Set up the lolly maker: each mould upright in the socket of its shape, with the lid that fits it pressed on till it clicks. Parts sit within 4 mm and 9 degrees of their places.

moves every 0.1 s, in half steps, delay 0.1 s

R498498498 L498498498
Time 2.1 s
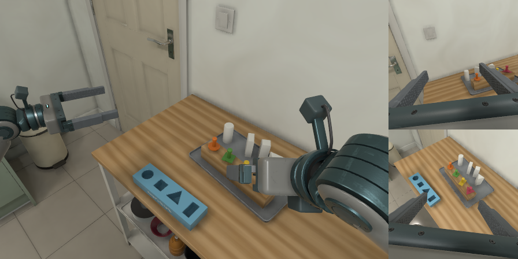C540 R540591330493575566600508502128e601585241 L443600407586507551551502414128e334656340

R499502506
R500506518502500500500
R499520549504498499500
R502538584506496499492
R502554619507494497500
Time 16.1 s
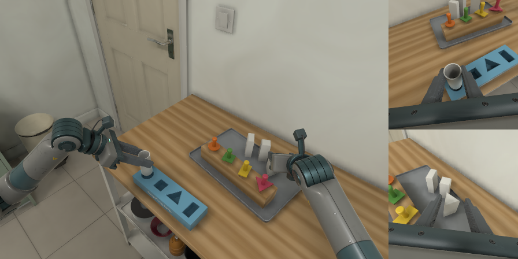C540 R578647396507562578600500491057e587626262 L468649392566568532544500410038e360656355

R496496499
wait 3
R499506504 L498506500
R500516510 L498514500
R500530518 L498524500
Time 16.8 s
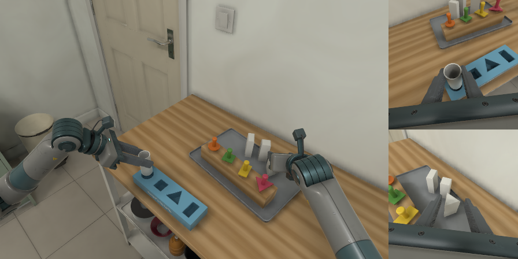C540 R578648397507562578600500491057e587627263 L468650392566568532544500410038e359657354

R501538525 L498532500
R502546527 L498538500502500500500
R502546529 L498540498
R503542525502502500500 L498536498
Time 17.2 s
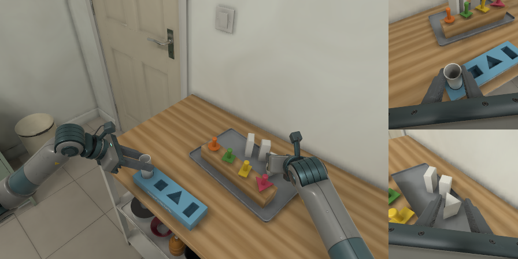C540 R578655401507562578600500491057e584630266 L468655392566568532544500410038e358659351

R502532519 L498530500
R499520512 L498520500
hold
hold
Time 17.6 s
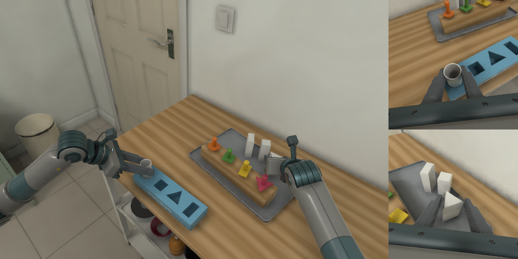C540 R578659404507561579600500490057e582632267 L468659392566568532544500410038e356660349

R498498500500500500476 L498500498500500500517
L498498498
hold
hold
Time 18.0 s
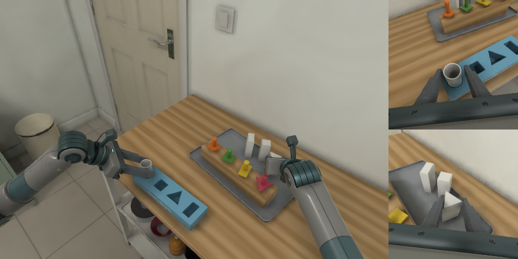C540 R578660404507561579600500490042e582632267 L468660392566568532544500410055e356660349

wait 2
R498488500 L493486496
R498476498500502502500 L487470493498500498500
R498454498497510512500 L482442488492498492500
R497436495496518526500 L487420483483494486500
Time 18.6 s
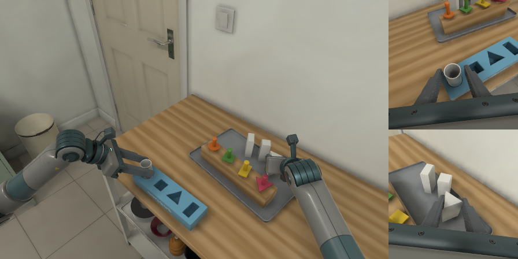C540 R578657404508562578599502489042e583631268 L467656391566568532544499410055e356659350

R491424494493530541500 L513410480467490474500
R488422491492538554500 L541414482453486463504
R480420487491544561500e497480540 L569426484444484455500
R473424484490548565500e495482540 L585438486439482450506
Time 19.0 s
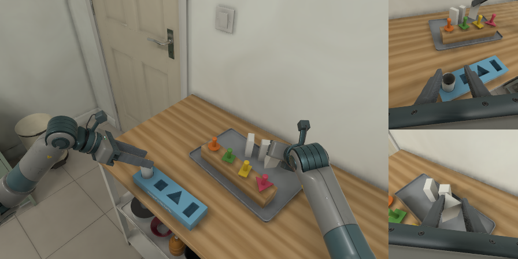C540 R577645403505566575592526471042e583629273 L471643389576561523548472417059e362659352

R462428477490548565500 L595448486438482447500
R451436473489548567500 L601456487438482447503
R443444469489548567500 L603460488438480447500e613554433
R436454465489548567500 L605464490438480447503
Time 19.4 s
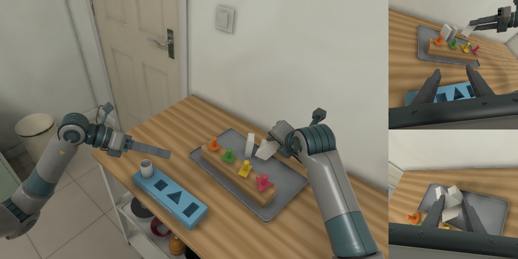C540 R570635399499571571566553447042e581627278 L487636387589544512541434437064e378667346

R431466462489548567500 L604468492436480447500
R425476461489548567500 L604470494436480447503
R423484460489548567500 L603474498436480447500
R421492460489548567500 L598476499438480447500
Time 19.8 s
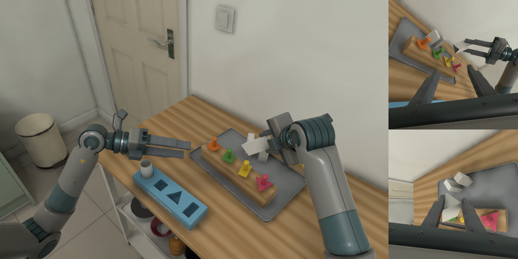C540 R559630394491573568527568431042e578631280 L504631386597521511523408470070e397674332

R421500460489548567500 L585480502447482453500
R421504460489548567500 L569484501455484461500
R421510460489548567500 L547488502471490475500
R422514462490548565500 L526492502483494486500
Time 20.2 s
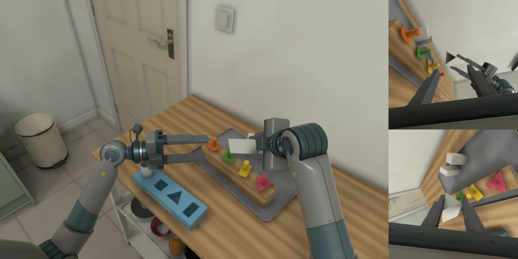C540 R547631387482572568482565426042e572639280 L516628386599502516503400496070e411676319

R432514466489542557500
R444512473492534547500 L502498500497498497500
R461508481495522532500
R478504489498514520500
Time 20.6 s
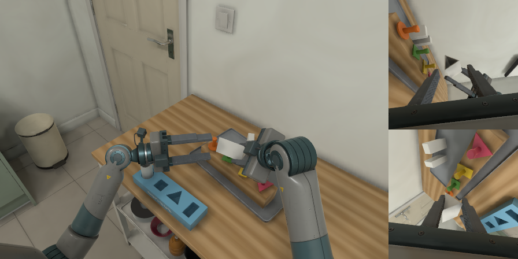C540 R538633383476569569451553430042e565648279 L518628387599500517500400500070e413676317

hold
R493500496499502504500
hold
hold
hold
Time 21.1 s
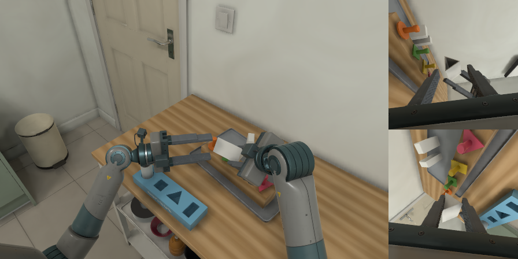C540 R537634382475568569447550431042e564649279 L518628387599500517500400500070e414676317

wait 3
L496498499
hold
hold
R503498495
R508498492502502502500 L500496500
L514496501
L532496505e513490517
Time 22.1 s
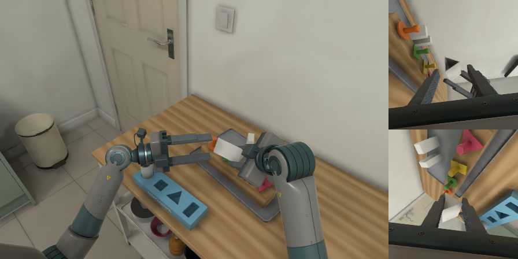C540 R538634382475568569447550432042e564650277 L518628387599500517500400500070e414676317

L552498507e512486529
L563498512e522482531
L563498512e529482525
L556496508
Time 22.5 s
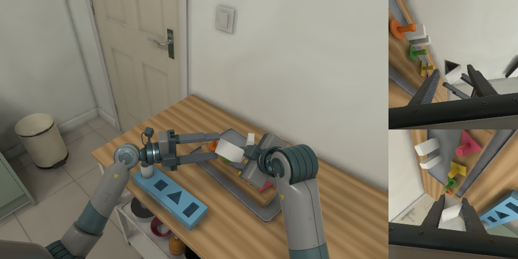C540 R538634381475568569446550432042e564650277 L526628388599500517500400500070e417674321

L536496504
hold
hold
L500496500500500500463
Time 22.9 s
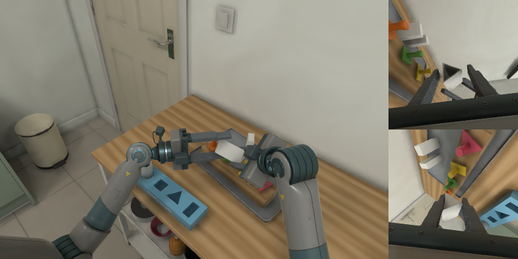C540 R538634381475568569446550432042e564650277 L532628389599500517500400500070e420673322

hold
hold
hold
hold
hold
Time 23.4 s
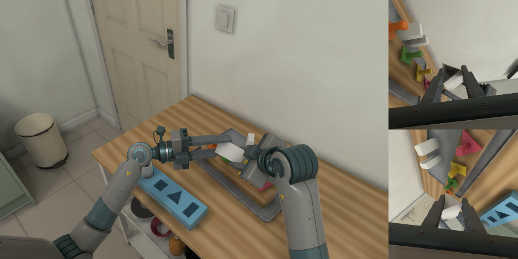C540 R538634381475568569446550432042e564650277 L533628389599500517500400500042e420672322

R498498498500500500525
hold
hold
hold
R501496494 L496498499
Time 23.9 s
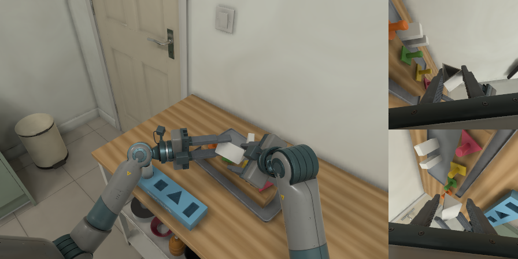C540 R538634381475568569446550432067e564650277 L533628389599500517500400500042e420672322

R511494486500500498500 L494498501
R528492477501496494500 L486500499506500501500
R548490470501490484500 L477502495513504507500
R560494476503480470500 L462506486527508518500
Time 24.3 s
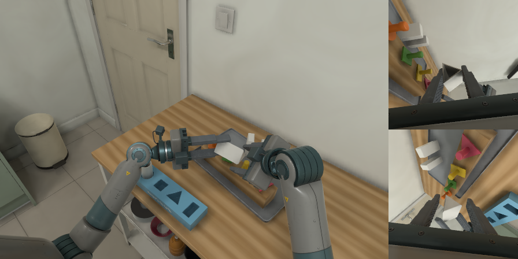C540 R542633378476568569449551431067e567649274 L531628389599501516501400498042e419673323

R560500497504470454500 L449512472541514529500
R555506520505462442496 L437516460555520539500
R549508539506458436500 L430520454562522544500
R545510549507456432500 L429524452565524547500
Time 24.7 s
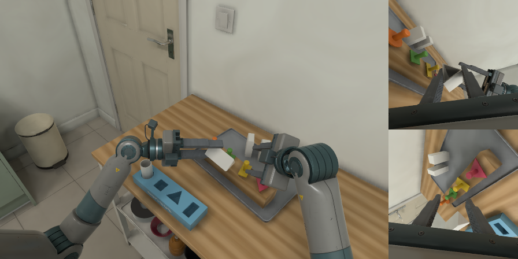C540 R551634380482572567478563426063e574642272 L523631384598516511518406472042e407672332

R542512552507456430500 L427526451565526547500
R541512554507456430495 L427528451567526550500
R539514556507456430500 L426530453567526550500
R537512557507456430500 L426534455567526550500
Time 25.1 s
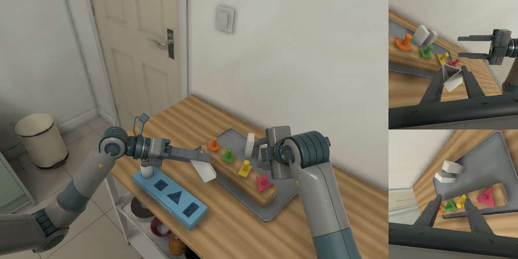C540 R558637389494574567521566428058e577635276 L512635377592538508534430437042e394668344

R535512557507454430500 L426536457567524550500
R534514559507454430495 L427540459567524548500
R532516558507454430500 L431546462567524550500
R532516558507456430500 L439548470561524546500
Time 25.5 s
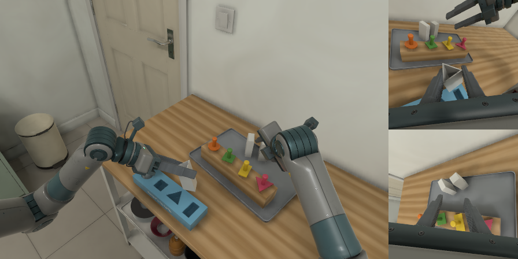C540 R564639398505572569561553441053e579630279 L501641370581557515538468413042e385661353

R530518558507456430500 L452544477553520540500
R528520559507456430495 L464536486539516529500
R524524557507454430500 L479524491525510518500
R519526551508458436500 L489514495
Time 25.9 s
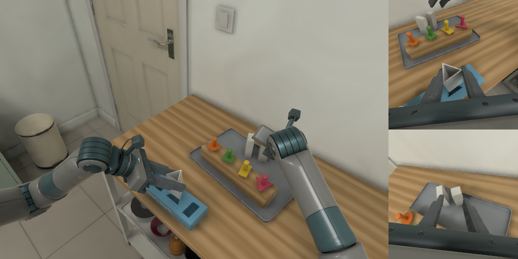C540 R569643408513566574589525461048e580628281 L495648368571566523533497406042e382657358

R515524542506464444500 L495506497505502505500
R510520529505472458500
R504512517504482474500 L498498498
R500504508503490486500
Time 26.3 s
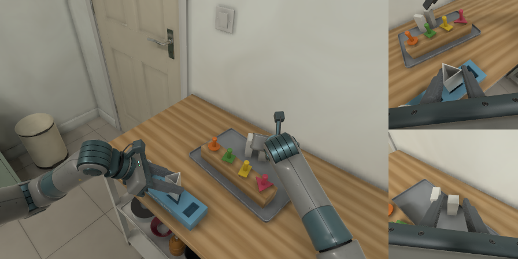C540 R571647414517560578597502478048e580627281 L494649367570567524532500405042e382657358

R500500502
hold
hold
hold
R499506504 L498504500
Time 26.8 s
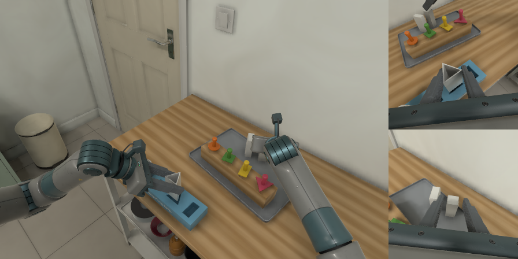C540 R571647414517559579598500479048e580627281 L494649367570567524532500405042e382657359

R500514510 L498514500
R502528519 L498524502
R503538525 L498532500
R504544528 L498538500
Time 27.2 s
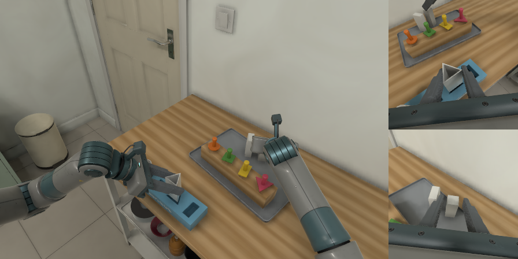C540 R572650416517559579598500479048e578629282 L494651368570567524532500405042e381658357

R504546529 L496540499
R505540526 L498534500
R504532521 L497530497
L498518498
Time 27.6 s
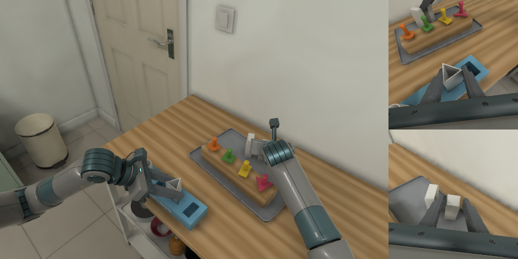C540 R573657421517559579598500479048e575631285 L494657368570567524532500405042e378661354

hold
hold
R498500500500500500475 L498500500500500498517
hold
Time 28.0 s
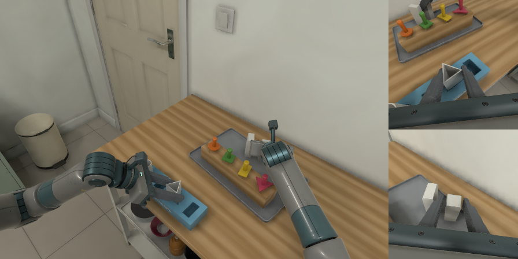C540 R573659422517559579598500479043e575631285 L494659368570567524532500405042e377661353

hold
L498498500500500500500
hold
L498498498
hold
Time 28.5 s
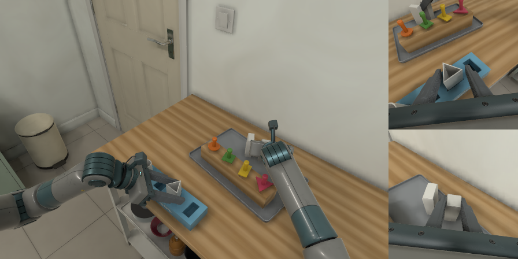C540 R573659422517559579598500479032e575631285 L494659368570567524532500405059e377661353

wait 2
R498488500 L493486496
R498472500 L485472495
R498436500 L477448495492494498500
R498402498500502502500 L473428494482488496500
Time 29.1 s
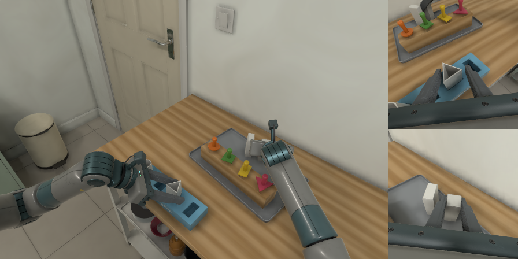C540 R573658422517559579598500479032e575630286 L493657367570567524532500405059e377660354

R493382494499508512500 L481420502467476491500
R486380491498514526500 L493424515454468486500
R473400484499522543500 L506434528442460483500
R460422477500530557500e495484521 L515442536436458482500
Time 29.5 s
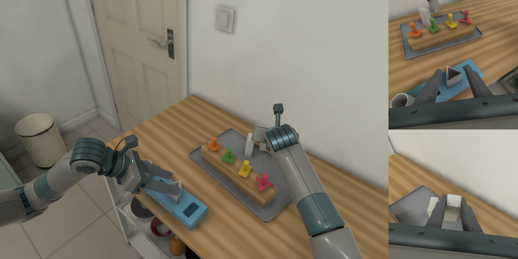C540 R572640421515561578596508475032e577624289 L491646368571567521544481412059e383658357

R447448470500536566500e488502516 L519448543434456481500
R438462466499538571500 L523452546434454481500
R431476462499538571500 L524456548434454481500
R427484461500538574500 L526458551434454481500
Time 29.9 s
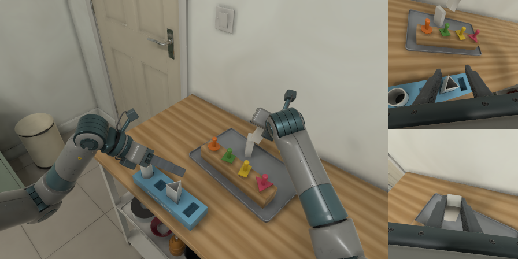C540 R564632417507565576581540458032e575625291 L494638375574566514558448438059e393658356

R425492459498540573500 L525460553434454481500
R425494461498540573500 L527462555434454481500e546486506
R425498461498540573500 L529464555434454481500e541484509
R425500461498540573500 L528466557434454481500
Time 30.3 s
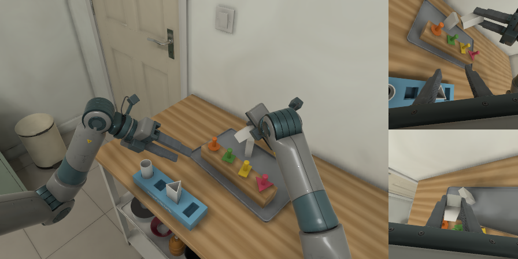C540 R553631411497566575549566443032e570633291 L498632384577563509563426476059e401657356

R425500461500540574500 L530468558434454481500
R427502461500538574500 L532468558434454481503
R427504461500538574500 L537472557434454481500
R429504462499538571500 L537478555436454482500
